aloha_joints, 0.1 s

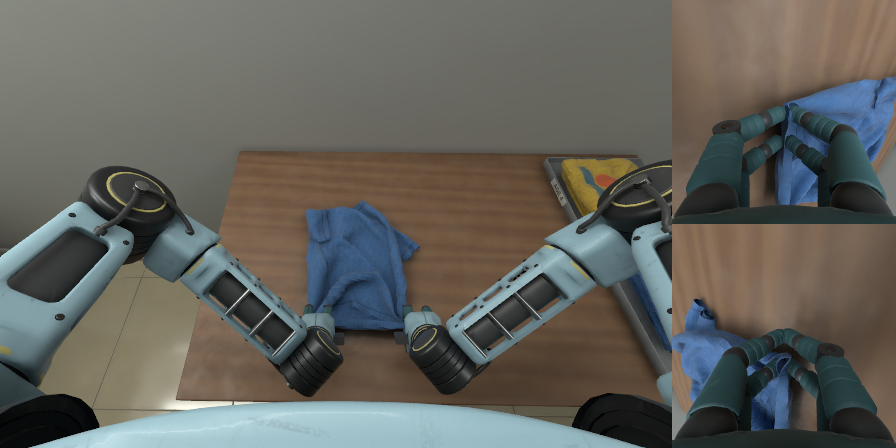R joints 78 30 -145 130 -164 77 129, 287 -168 45, 44 -9 -89, -90 -4 -43, 0, tips 19 -5 131, 19 4 133, -19 7 130, -19 -8 130. L joints 72 8 -133 117 -152 80 134, 285 35 42, 44 1 -90, 90 1 44, 0, tips 19 10 128, 19 -5 127, -19 -8 128, -19 8 128. Torso joints 832. Base. Head 0 57. Camera 123 -1 699, 54 0 -84, 0 -100 0
[1.256, 0.148, -2.318, 2.049, -2.653, 1.393, 2.345, 0.00, 0.019, 0.010, 0.128, 0.019, -0.005, 0.127, -0.019, -0.008, 0.128, -0.019, 0.008, 0.128, 1.365, 0.530, -2.525, 2.267, -2.863, 1.345, 2.253, 0.00, 0.019, -0.005, 0.131, 0.019, 0.004, 0.133, -0.019, 0.007, 0.130, -0.019, -0.008, 0.130, 0.832, 0.000, 0.000, 0.000, -0.001, 1.001]

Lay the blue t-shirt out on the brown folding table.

[1.257, 0.148, -2.317, 2.048, -2.652, 1.392, 2.344, 0.00, 0.019, -0.011, 0.117, 0.019, 0.022, 0.108, -0.019, 0.024, 0.106, -0.019, -0.024, 0.106, 1.366, 0.530, -2.524, 2.267, -2.861, 1.344, 2.251, 0.00, 0.019, 0.023, 0.112, 0.019, -0.038, 0.097, -0.019, -0.029, 0.102, -0.019, 0.028, 0.103, 0.832, 0.000, 0.000, 0.000, -0.002, 1.002]
